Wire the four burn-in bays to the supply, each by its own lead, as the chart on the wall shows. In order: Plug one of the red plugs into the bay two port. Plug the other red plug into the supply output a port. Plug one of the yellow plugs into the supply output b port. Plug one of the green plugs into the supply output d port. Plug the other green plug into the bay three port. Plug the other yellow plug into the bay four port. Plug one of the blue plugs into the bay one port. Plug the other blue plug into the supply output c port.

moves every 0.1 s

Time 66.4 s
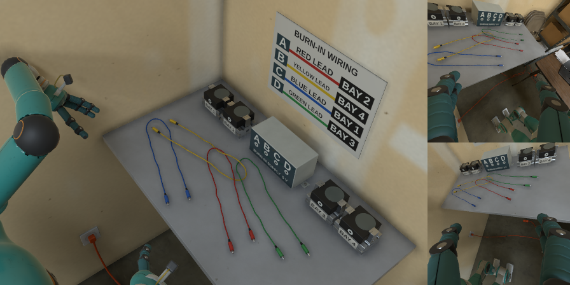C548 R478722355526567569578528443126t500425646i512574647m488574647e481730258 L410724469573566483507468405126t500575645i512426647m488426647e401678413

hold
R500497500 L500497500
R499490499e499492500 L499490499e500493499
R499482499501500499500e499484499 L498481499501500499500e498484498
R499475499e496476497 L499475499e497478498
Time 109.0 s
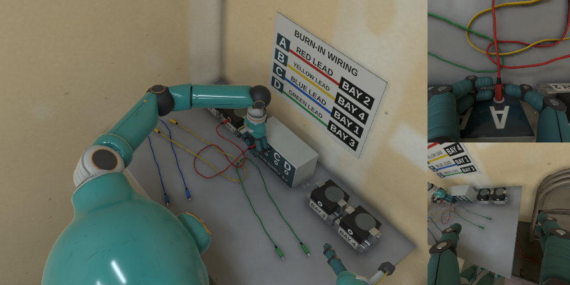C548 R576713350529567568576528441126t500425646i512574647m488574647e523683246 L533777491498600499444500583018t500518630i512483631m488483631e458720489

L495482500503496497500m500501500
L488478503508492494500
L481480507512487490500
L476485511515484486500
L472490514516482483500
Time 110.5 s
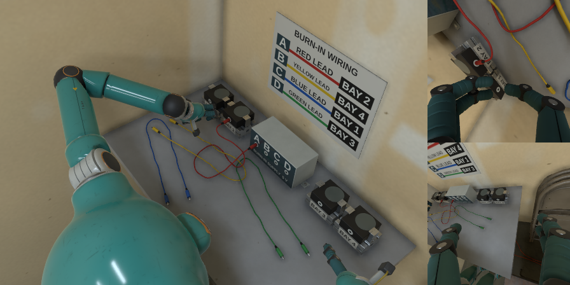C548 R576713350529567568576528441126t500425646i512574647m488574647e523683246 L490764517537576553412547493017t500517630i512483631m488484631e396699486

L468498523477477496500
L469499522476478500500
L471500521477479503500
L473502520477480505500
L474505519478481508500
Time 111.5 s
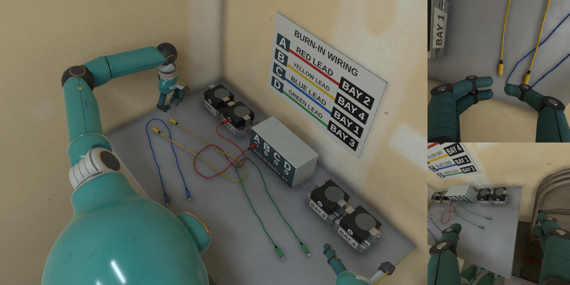C548 R576713350529567568576528441126t500425646i512574647m488574647e523683245 L462771536501600501443501418017t500517630i512483630m488484631e402703489

L493507504
hold
hold
hold
L510516493501502500500t500504500i500496500m500496500
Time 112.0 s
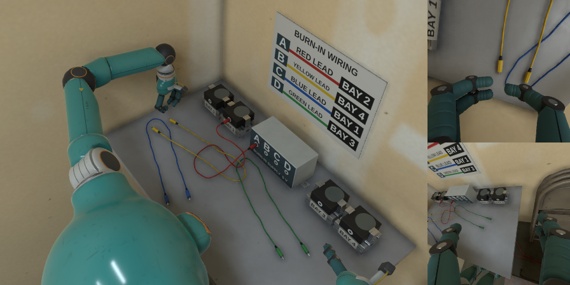C548 R576713350529567568576528441126t500425646i512574647m488574647e523683245 L460772537500600500444500417017t500517630i512483630m488484631e402704489

L518531486501504501500
L513532489i500497500
L504524497
L500518500
L499513500
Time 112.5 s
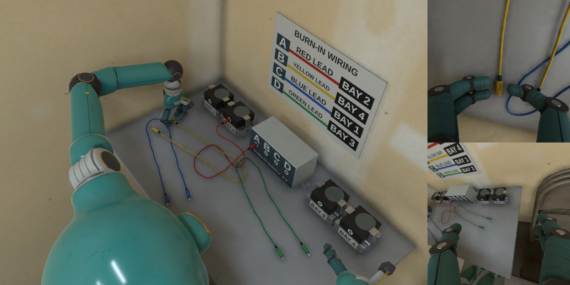C548 R576713350529567568576528441126t500425646i512574647m488574647e523683245 L465786533499600501442500419024t500521630i512480631m488480631e405711491

L500508501
L501506500
hold
L500501500
hold
hold
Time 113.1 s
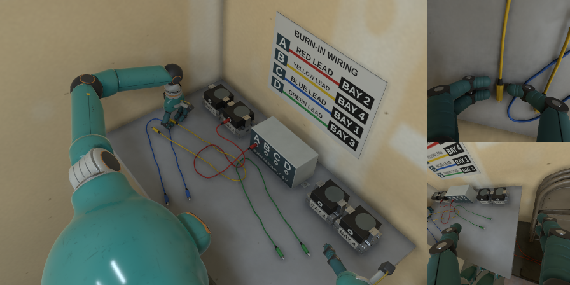C548 R576713350529567568576528441126t500425646i512574647m488574647e523683245 L465789533500600501442500419024t500521630i512480631m488480631e405712491

L500502500
L500503500
hold
hold
Lt500493500i500505500m500505500
L500502500
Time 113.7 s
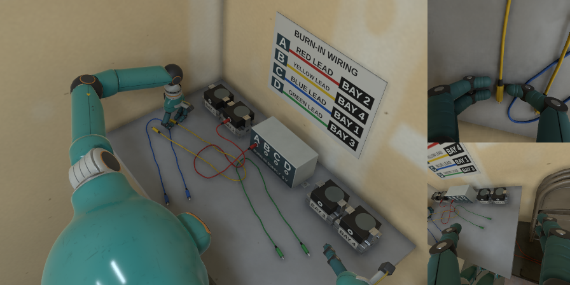C548 R576713350529567568576528441126t500425646i512574647m488574647e523683245 L465790533500600501442500419020t500518629i512482630m488482631e405712491

Lm500505500
Lt500497500i500504501m500505500
Lt500498500i500504501m500505500
Li500504501m500505500
Lt500497500i500504500m500505500
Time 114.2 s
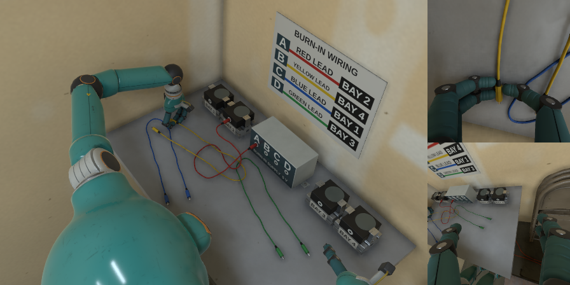C548 R576713350529567568576528441126t500425646i512574647m488574647e523683245 L465790533500600501442501419009t500514629i512488630m488488631e405712491

Lt500502500i500505500m500499500
Lm500499500
Lt500498499i500501500m500503499
Lt500492496i500503498m500508497
L499502499t500486492i500506495m500511494
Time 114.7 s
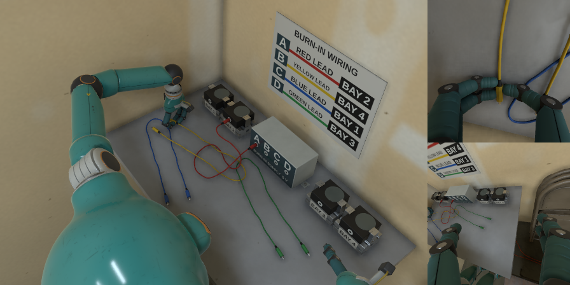C548 R576713350529567568576528441126t500425646i512574647m488574647e523683246 L465790533500600501442501419006t500513629i512491630m488490630e405712491

Lt500486492i500509495m500512494
hold
hold
Li500510495
Lm500512494
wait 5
L500499500
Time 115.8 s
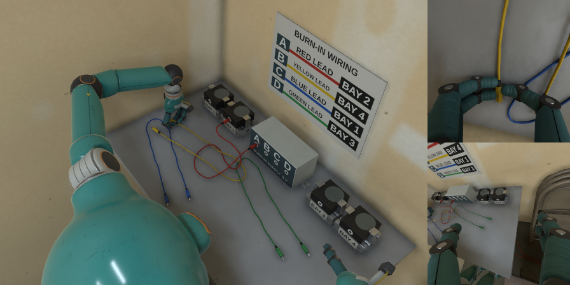C548 R576713350529567568576528441126t500425646i512574647m488574647e523683245 L465790533500600501442501419004t500512628i512491629m488490630e405712491

L500494500
L500484500501502499500
L500474500503505497500
L500468498507509495500
L501465496512513492500
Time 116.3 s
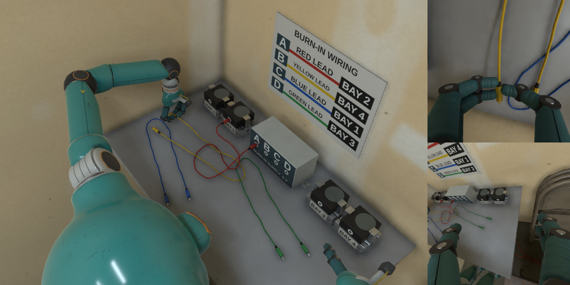C548 R576713350529567568576528441126t500425646i512574647m488574647e523683245 L465780533504600506436507423004t500512629i512491630m488490631e401706489

L506465492516516490500
L513467486519518490500
L520474480521519491500
L526483476522520493500
L530492472522521496500
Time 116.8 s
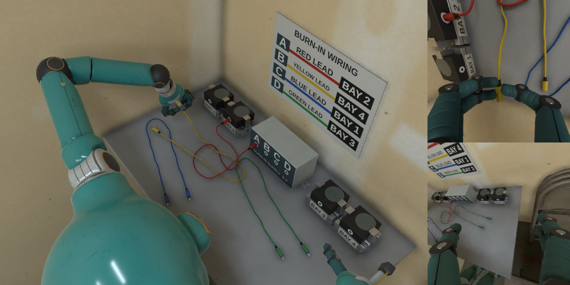C548 R576713350529567568576528441126t500425646i512574647m488574647e523683245 L472765527525591534421539453004t500512629i512491630m488490631e390689481

L533498470522521498500
L536501468521522502500
L538501467520523506500
Re499500500 L540500466517524510500e526536519
L540499466513523515500e537536520
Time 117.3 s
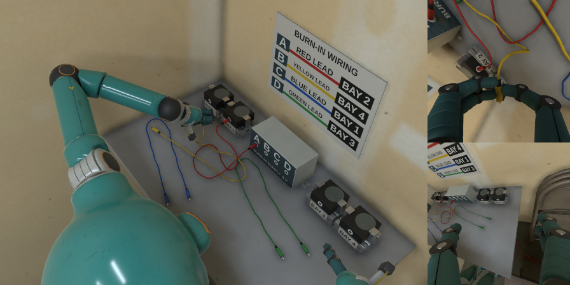C548 R576713350529567568576528441126t500425646i512574647m488574647e523683246 L493763508541575552410542511004t500512629i512491630m488490631e397701487

L540499467508523519500
L538500468503522521500
L536501470498522522500
L535500471494521522500
L534500473491520522500
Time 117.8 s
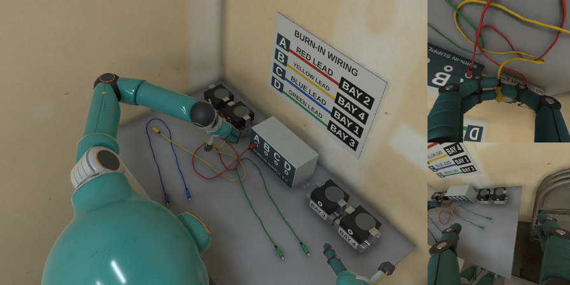C548 R576713350529567568576528441126t500425646i512574647m488574647e523682246 L513763490531587539415507552004t500512629i512491630m488490631e425714494

L534500474488519521500
L534504476486519520500
L533510478485519518500
L530518483485517515500
L524524491487515512500
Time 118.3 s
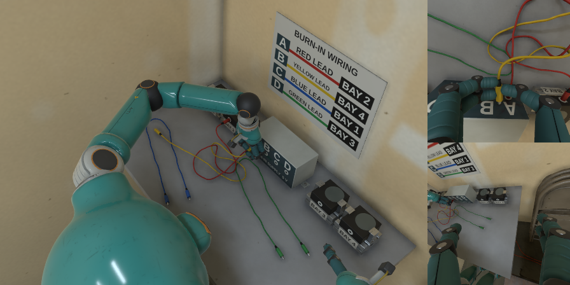C548 R576713350529567568576528441126t500425646i512574647m488574647e523682246 L531767477507599508438498578004t500512629i512491630m488490631e454718490

L516526498491511508500
L510522502
L504515503500501500500
L501507502
hold
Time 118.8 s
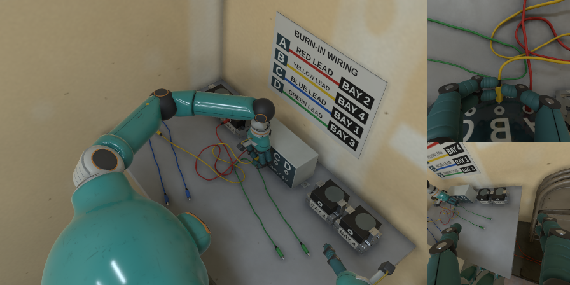C548 R576713350529567568576528441126t500425646i512574647m488574647e523683246 L535777477500600500446500584004t500512629i512491630m488490631e461722487

L500500500500500500500
hold
hold
hold
hold
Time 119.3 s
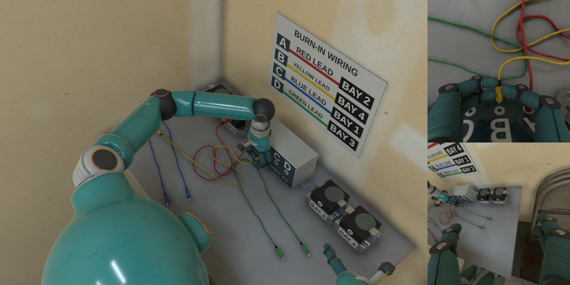C548 R576713350529567568576528441126t500425646i512574647m488574647e523683246 L535777477500600500446500584004t500512629i512491630m488490631e461722487

hold
hold
L502499501500501500500
L503498502500502499500
L504498502501502499500
L504498503
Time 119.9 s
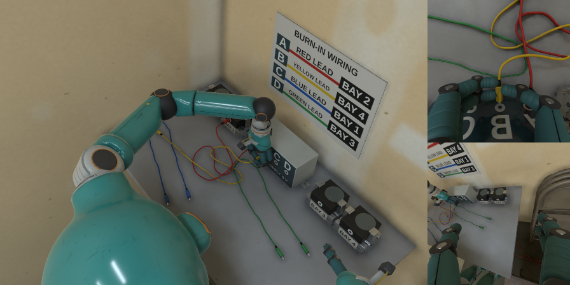C548 R576713350529567568576528441126t500425646i512574647m488574647e523683246 L537776478501600500448500585004t500512629i512491630m488490631e461722487

L505499503
L505500504
L505500504
L505499504
L506499504500500500500
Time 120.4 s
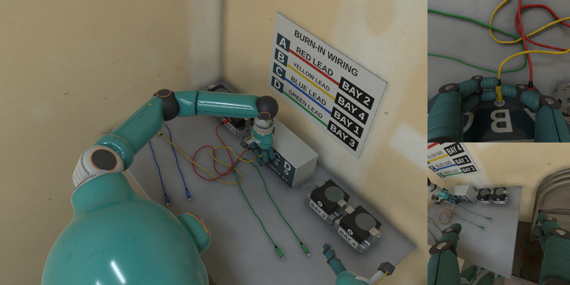C548 R576713350529567568576528441126t500425646i512574647m488574647e523683246 L538776479501600501448500586004t500512629i512491629m488491630e463722486

L507500505t500487492i500510495
L508500506
L509499507
L509499507
L509499507
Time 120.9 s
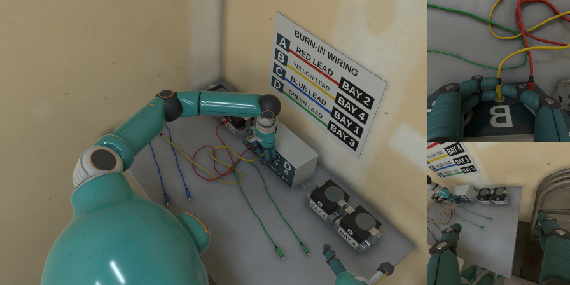C548 R576713350529567568576528441126t500425646i512574647m488574647e523683246 L540776480500600500449500586004t500512629i512491630m488491631e465722485

L510499508
L512499510
L502501501500500499500t500486491m500512493
hold
L502501502
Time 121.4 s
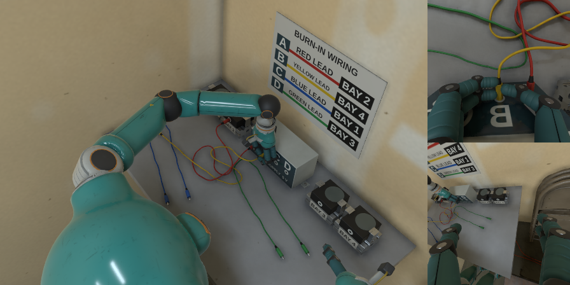C548 R576713350529567568576528441126t500425646i512574647m488574647e523682246 L540776480500600500449500586004t500512629i512491630m488491630e465722485

hold
hold
hold
L501500501
L500500500
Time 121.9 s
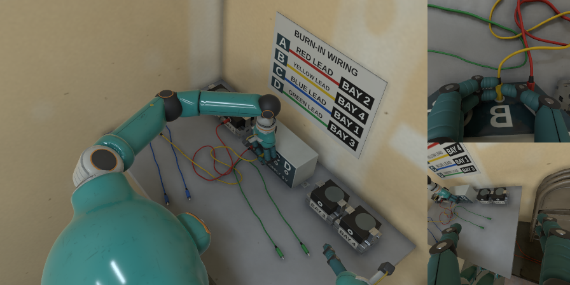C548 R576713350529567568576528441126t500425646i512574647m488574647e523683246 L540776480500600500449500586004t500512629i512491630m488491631e465722485

L500500499
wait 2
Lt500488492i500509495m500511494
Lt500495496i500503498m500504497
Lt500503499i500495500m500496499
L500500500t500506501i500492501m500493500
Lt500506501i500491501m500492500
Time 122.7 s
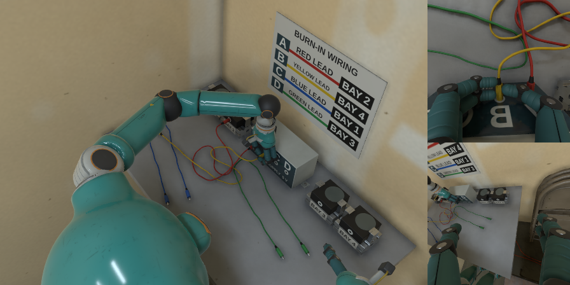C548 R576713350529567568576528441126t500425646i512574647m488574647e523683246 L540776480500600500449500586009t500514629i512488630m488488630e465722485

Lt500505501i500494501m500495501
Lt500502500i500498500
Lt500500499
L499495499501500499500t500499500
L498486498501502498500t500499500
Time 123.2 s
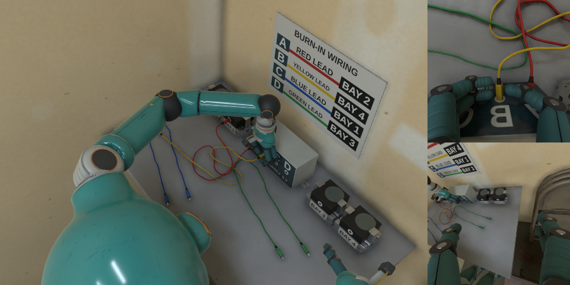C548 R576713350529567568576528441126t500425646i512574647m488574647e523683246 L540776480501600500449500586018t500518629i512483631m488483631e464722486

L497480492502506494500
L498479484504510489500
L499482476506514484500
L501487470508516481500
L502493466510518480500
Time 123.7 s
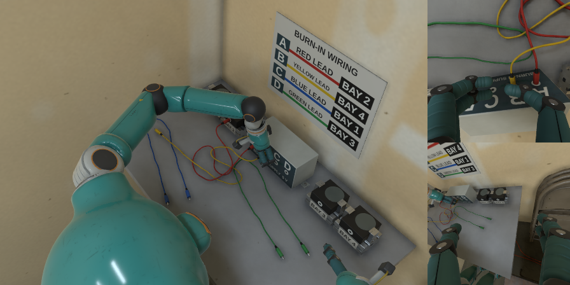C548 R576713350529567568576528441126t500425646i512574647m488574647e523683246 L540766470525597508467501594018t500517630i512483631m488483631e454720490

L503497465512519481500
L504499463514520483500
L505499461515521485500
L506500458517523489500
L507499456518524495500
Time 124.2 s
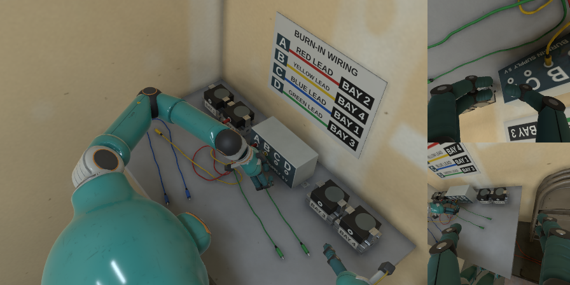C548 R576713350529567568576528441126t500425646i512574647m488574647e523683246 L542764450557581516503479598018t500517630i512483631m488483631e453724490

L508498455518524502500
L508498455516524508500
L508498457513523514500
L508498460509521519500
L508499463506520522500
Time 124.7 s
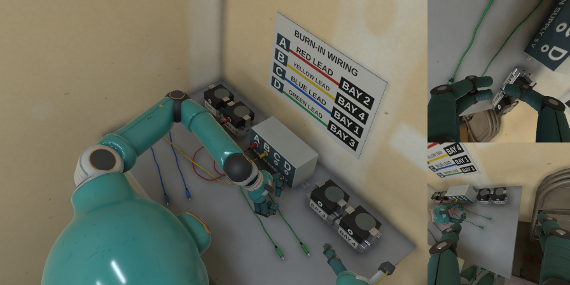C548 R576713350529567568576528441126t500425646i512574647m488574647e523682246 L546763426549586514549460578017t500517630i512483631m488483631e475718480

L508501465503519523500
L508504466501518523500
L507507467499517524500
L507511469497516522500
L506513473496514518500
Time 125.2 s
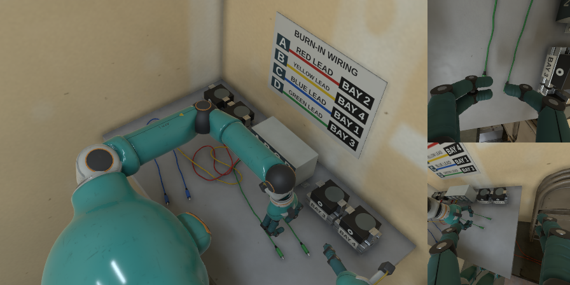C548 R576713350529567568576528441126t500425646i512574647m488574647e523682246 L549766409515599505581485556017t500517630i512483631m488483631e494714463

L504514479497510512500
L503513484499506506500
L502510490
L501504496500501500500
hold
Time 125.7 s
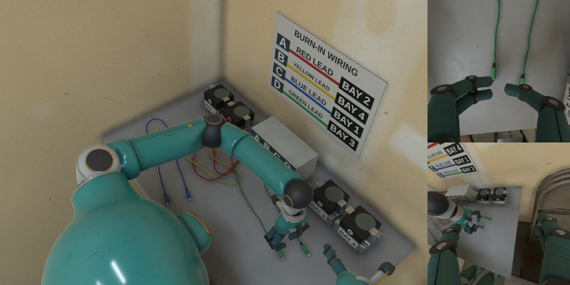C548 R576713350529567568576528441126t500425646i512574647m488574647e523683246 L551772400500600501589500545017t500517630i512483631m488483631e499716455

L500500500
hold
L496509500t500504500i500497500m500497500
L490525501499502500500
L489533502i500497500m500497500
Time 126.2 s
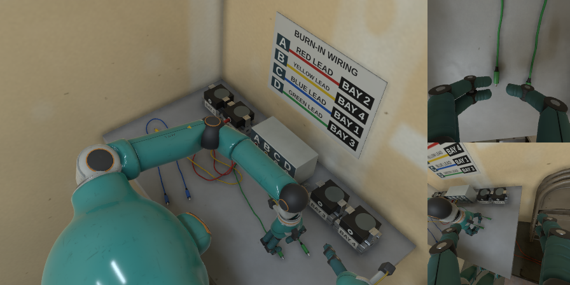C548 R576713350529567568576528441126t500425646i512574647m488574647e523682246 L548779400500600500590500543023t500521630i512481631m488481631e498720456

L494528502500501500500
L498521501
L500515500
L500511500
L500508500
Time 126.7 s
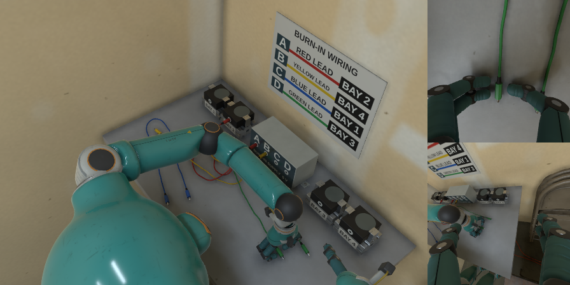C548 R576713350529567568576528441126t500425646i512574647m488574647e523683246 L547789400500600500590500543025t500521630i512480631m488480631e496726456

L500505500
hold
hold
Lt500494500i500504500m500504500
Lt500493500i500505500
hold
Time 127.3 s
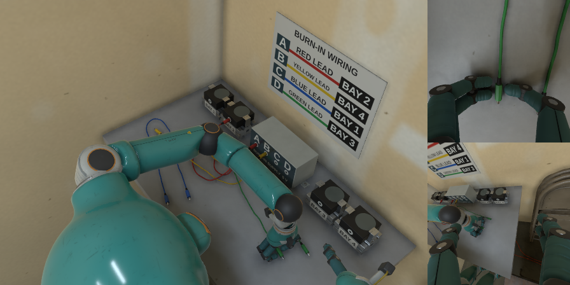C548 R576713350529567568576528441126t500425646i512574647m488574647e523682246 L547789400500600500590500543016t500516629i512483630m488483630e496726456

Li500505500m500504501
Lt500498501i500504501m500504501
Li500504501m500504501
Lt500497500i500505500m500504500
Lt500497500i500505500m500505500
